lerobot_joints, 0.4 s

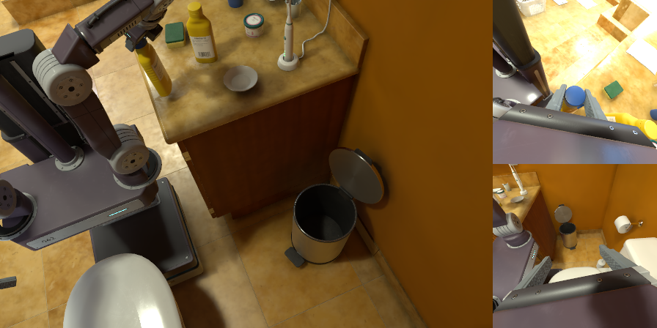R joints 14 17 83 50 97 65, 409 -73 980, -3 79 -61, 99 12 11, 110. L joints 106 -9 91 -39 105 100, -146 329 1039, -55 -31 -78, -55 83 6, 40. Torso joints 418. Camera 689 369 1671, -49 12 -87, 38 92 -9
{"right_j1.pos": 14.5, "right_j2.pos": 16.7, "right_j3.pos": 82.8, "right_j4.pos": 49.9, "right_j5.pos": 96.9, "right_j6.pos": 64.6, "right_grip.pos": 100, "left_j1.pos": 105.8, "left_j2.pos": -9.3, "left_j3.pos": 90.6, "left_j4.pos": -39.3, "left_j5.pos": 105.1, "left_j6.pos": 100.5, "left_grip.pos": 36, "t1.pos": 417.5}

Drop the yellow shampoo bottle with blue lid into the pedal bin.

{"right_j1.pos": 14.5, "right_j2.pos": 16.7, "right_j3.pos": 82.8, "right_j4.pos": 49.9, "right_j5.pos": 96.9, "right_j6.pos": 64.6, "right_grip.pos": 100, "left_j1.pos": 102.3, "left_j2.pos": -13.1, "left_j3.pos": 83.5, "left_j4.pos": -34.4, "left_j5.pos": 103.5, "left_j6.pos": 88.3, "left_grip.pos": 28, "t1.pos": 417.5}
